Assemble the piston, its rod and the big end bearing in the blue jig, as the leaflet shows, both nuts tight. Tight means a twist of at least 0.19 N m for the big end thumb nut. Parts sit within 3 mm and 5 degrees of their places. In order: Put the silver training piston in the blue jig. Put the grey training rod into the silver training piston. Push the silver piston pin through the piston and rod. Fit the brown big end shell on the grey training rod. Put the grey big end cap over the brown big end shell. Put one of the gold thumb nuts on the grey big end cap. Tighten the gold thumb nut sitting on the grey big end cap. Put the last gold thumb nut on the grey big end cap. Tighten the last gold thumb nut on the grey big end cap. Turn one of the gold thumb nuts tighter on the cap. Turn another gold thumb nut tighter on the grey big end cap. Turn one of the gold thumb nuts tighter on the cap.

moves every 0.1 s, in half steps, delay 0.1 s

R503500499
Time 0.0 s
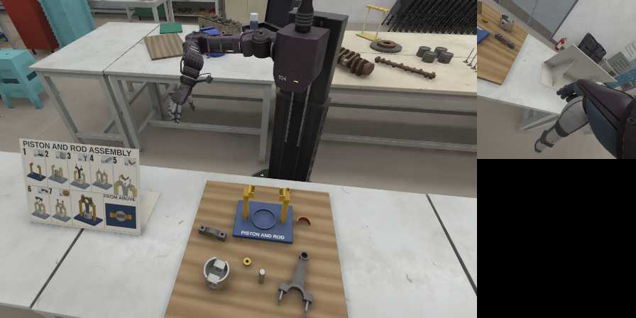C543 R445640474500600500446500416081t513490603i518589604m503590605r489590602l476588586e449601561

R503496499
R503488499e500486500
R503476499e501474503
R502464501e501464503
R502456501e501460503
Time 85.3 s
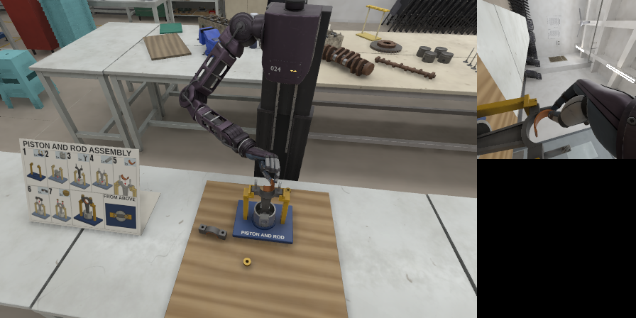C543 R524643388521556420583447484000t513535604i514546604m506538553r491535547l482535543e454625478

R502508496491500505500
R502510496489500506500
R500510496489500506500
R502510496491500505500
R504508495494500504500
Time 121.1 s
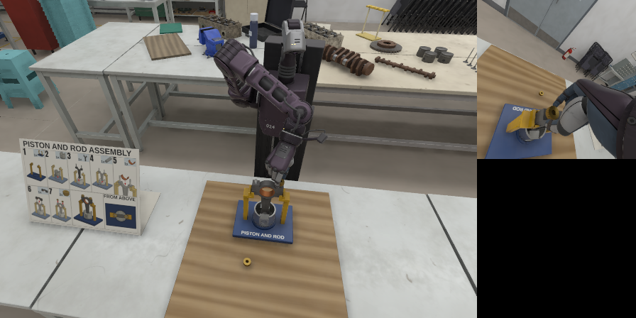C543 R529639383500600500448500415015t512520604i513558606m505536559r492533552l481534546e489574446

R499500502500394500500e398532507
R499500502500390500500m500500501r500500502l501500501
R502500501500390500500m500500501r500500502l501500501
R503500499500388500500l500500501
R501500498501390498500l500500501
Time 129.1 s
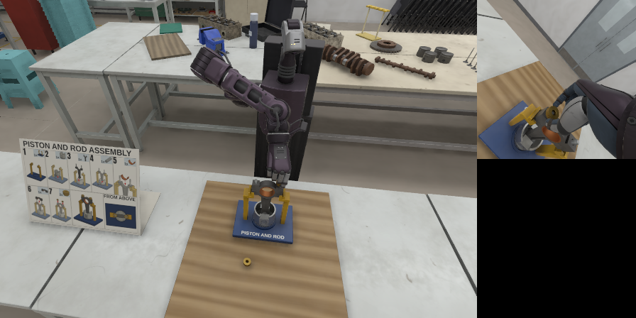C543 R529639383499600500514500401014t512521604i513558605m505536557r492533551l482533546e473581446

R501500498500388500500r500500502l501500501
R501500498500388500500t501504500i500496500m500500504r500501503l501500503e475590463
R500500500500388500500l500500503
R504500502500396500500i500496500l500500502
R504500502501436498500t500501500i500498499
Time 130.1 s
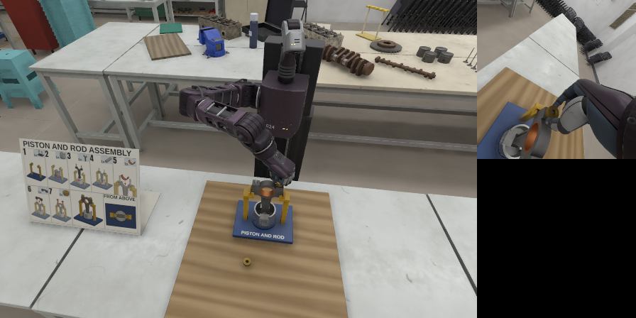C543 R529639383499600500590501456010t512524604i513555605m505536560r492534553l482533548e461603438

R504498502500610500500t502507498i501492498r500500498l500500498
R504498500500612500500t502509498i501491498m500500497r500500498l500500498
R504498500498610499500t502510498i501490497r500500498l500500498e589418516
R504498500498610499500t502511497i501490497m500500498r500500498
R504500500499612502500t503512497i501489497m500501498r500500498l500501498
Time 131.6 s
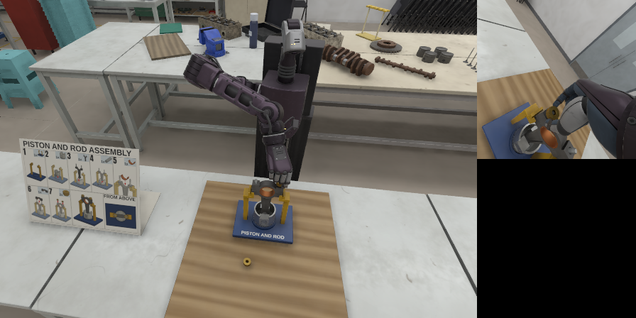C543 R529639383499600500545500411015t512520604i513558605m505536559r492534552l482533546e464590444

R503500499502390501500t500504500i499496500m500500503r500500504l500500504e478590462
R503500499500390500500
R504500502500398500500t500504500i499496500
R503502503500436500500t500499500i500495500
R504500502500488500500t500502499i501496499
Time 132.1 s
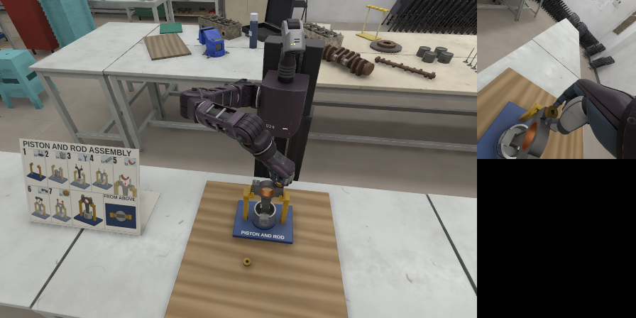C543 R529639383500600500599500484011t513522604i512556606m506536562r492534556l482533550e465609434

R501500503499546502500t500508498i501493498m500500498r500500498l501500499e480470524
R501500503499588502500t501513497i502490497m500500497l501500498
R503498503498606499500i502490497r500500497e486418551
R504498502498608499500i502488497m500500497l500500498
R504498502498608499500t503511498m500500497r500500498l500500498
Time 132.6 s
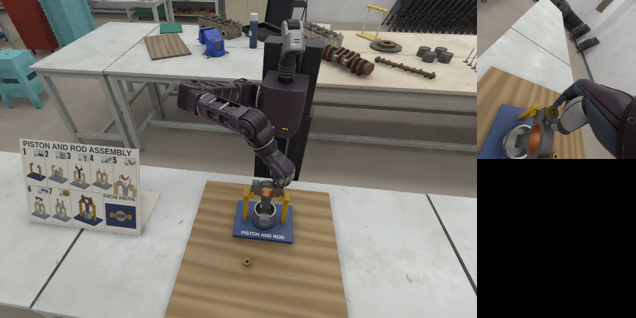C543 R529639383499600500573501431009t511524604i514555605m506536560r492534553l483533548e462593443

R504498502498610499500t504511497r500500498
R504498502498610499500m500500497r500500498l500500498e590416519
R504500500499610502500
R504500500499612502500i501489496m500500497r500500498l500501498
R504498500497604501500t503508498i500492497l500500499
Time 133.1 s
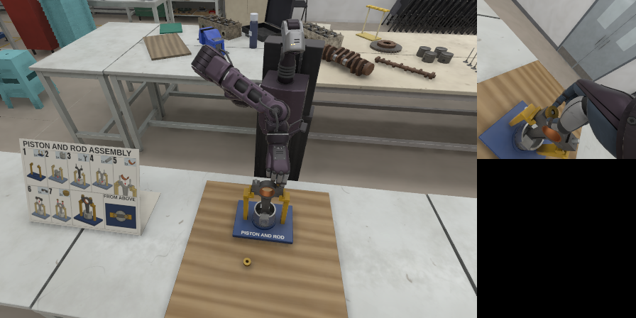C543 R529639383500600501491501400009t511523604i514554606m506537556r492534551l482533546e479576447

R504498500497562501500t501503499i500497499m500500501r499500500
R504498500499512502500t500499500i501501500r500500501l500500501
R502498501499456502500t501497500i501503500l500500501
R502500501500414500500t501497500i501503500
R499500502500394500500
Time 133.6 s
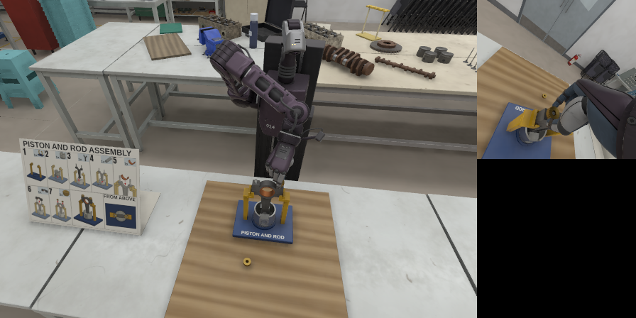C543 R529639383500600500459500409012t511522604i514556605m506537556r492533550l482534546e488574446

R499500502500390500500i500502500m500500502r500500502l500500501e401552501
R500500500500392500500t501500500i499501500m500500504l501499502
R503500499500392500500m500500505l500499503
R501500498500392500500r500500502l500500503
R500500500500390500500t501504501i500496500m500500503r499500503
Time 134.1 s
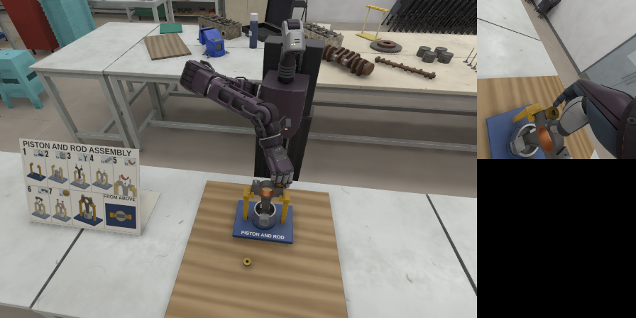C543 R529639383499600500554501416015t512520604i513559605m506536559r492533552l482533548e464590444

R502500501500390500500e505582454
R504500502500398500500t501504500i500495500
R504500502500438500500i499500500
R504500502500486500500t500505499i500496499
R502500501499544502500t500509498i501492498m500500498r500501498l500500498e481472522
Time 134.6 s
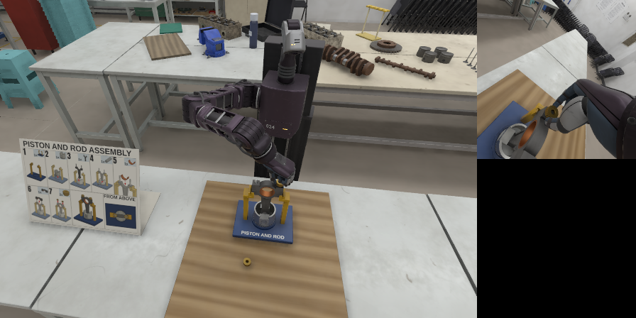C543 R529639383500600500599500486011t513522605i513556606m506536562r491533555l482533550e465609434

R502500501499588502500t500513497i502488497m500500497r500500497l501500498
R503498503497606501500
R505498502498608499500t502513497i502488497m500500497r500500498l501501498e514404546
R505500502498610499500r500500498
R505498502498608499500t504513497i501489497m500500497r500500498l500500498
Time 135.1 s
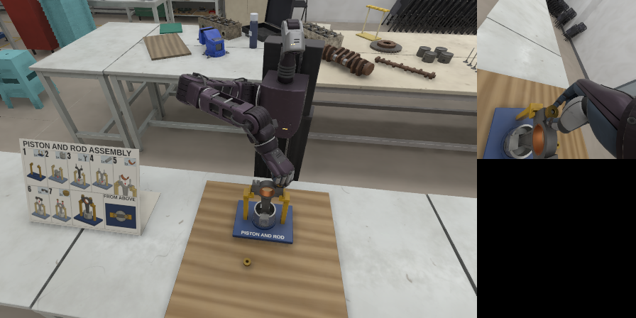C543 R529639383499600500565501424009t510524604i513554605m506536559r491534552l482533547e462593443

R506498501500608500500t505513496r500500498l500500498
R504500500499610502500e603436505
R503500499498610504500t506513496m500500497r500501498l500500498
R503498497497604503500t504510498i501492498m500500498l500500499
R505498498497562501500t501503499i501497499m500500501r500499500
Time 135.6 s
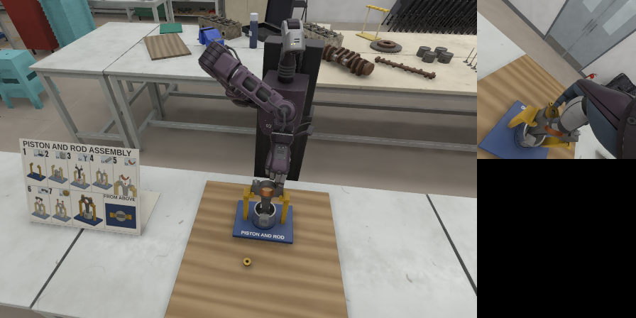C543 R529639383500600500471501404009t510524604i513554605m506536556r492534549l482534545e485574446

Rt499499500i500501500m500500502r500499501l500500501
Rt500497500i500503500
Rt500496500i500504500
R502500501
Rt501498500m500500502r500500501l500500501
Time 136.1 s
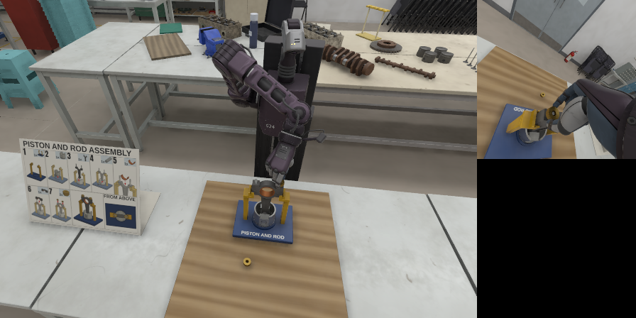C543 R529639383500600499446499416014t509520604i513558605m506536556r492533550l482534545e492574445

R499500502502492501500t502500500m500500504r500500503l501499502
R501498503502458501500m499500504l501498503
R501498503503422499500t502501500m499500503r500501503
R498500504501404498500r500501503l500500501
R499500502501402498500m500500502r500500502l500500501
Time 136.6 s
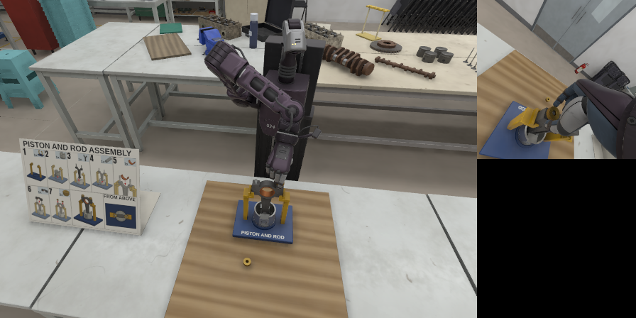C543 R529639383500600501474501403016t511519604i513560605m505536560r492533553l482532548e483576446

R502500501500400500500r500500502l500500501e418556498
R502500501500402500500
R502500501500402500500l500500501
R500500500500400500500t501505500i500495500l500501501
R500500500501400498500
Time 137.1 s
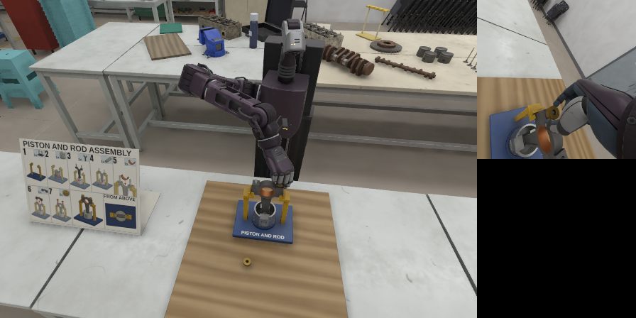C543 R529639383499600501567501426016t512520604i513560605m505536562r492534556l482532549e461597441

R502500501499406497500i500495500e506568461
R504500502498444499500t500504500i500499500
R505500502499490502500t499502500i500495499
R503500503499544502500t499507498i501491498m500500498r500500498l501500499
R502500501499586502500t500512496i502487496m500500497l501500498
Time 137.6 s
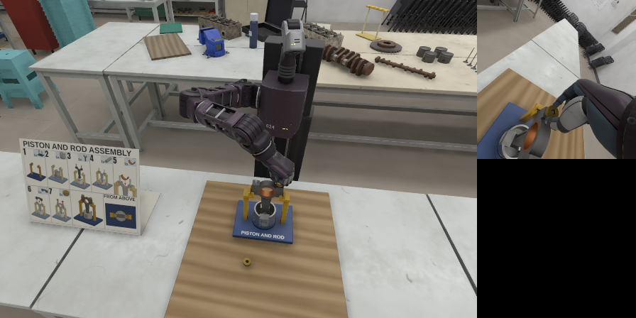C543 R529639383500600501595500468011t513523605i513557606m505536562r492534556l482533550e462605436

R504500502499606502500t501512496r500500497e513406545
R504500502500608500500i502487496m500500497l501500498
R504498502500610500500t503512497r500500498l500500498
R502498501500610500500m500500497r500500498l500500498
R502498501499610502500t504512497r500500498l500500498e600432507
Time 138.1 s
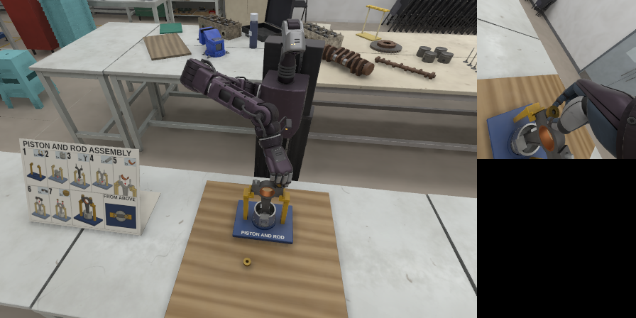C543 R529639383500600501524501403009t511524604i514555605m505536558r492534552l482533547e472581446

R502498501499612502500
R504498500499612502500m500500497r500500498l500501498
R503500499497602501500t502509498i501491498m500500498l500500499e589500477
R502500501497562501500t501503499i500497499m500500501r500501500
R502498501500512500500t500499500i500501500r500500501l500500501
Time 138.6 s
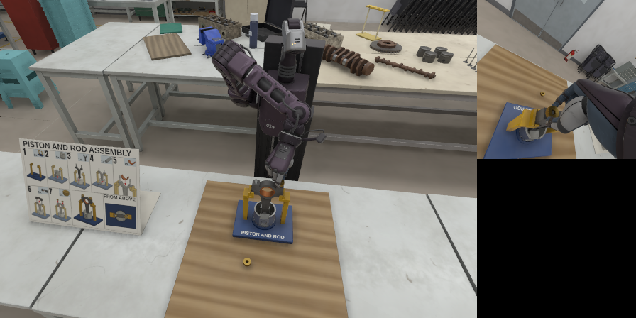C543 R529639383500600500439500421009t512524604i514555605m505536554r492534550l482534544e493574444

R502498501502456501500t501497500i500503500l500500501e463498510
R502500501500412500500i500503500
R501500503501394498500e399520514
R499500502501390498500t500499500m500500501r500500501l500500501
R501500503501390498500t500499500m500500503r500500503
